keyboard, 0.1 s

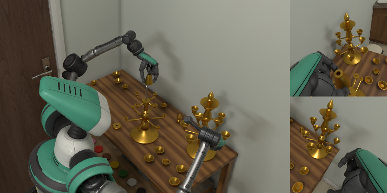R 269 1027 1014, -19 97 17, 65 -1 76, 38, tips 15 11 125, 15 83 125, 6 44 74, -10 40 66, -21 39 60. L 54 988 1423, -2 92 -38, -100 -4 -4, 20, tips 18 -22 125, 15 -69 126, 7 -45 63, -10 -43 56, -22 -42 51. Base. Camera 1336, 2 61 79, 100 -4 0

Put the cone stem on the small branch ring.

R> x1 L> a3 s1 x15
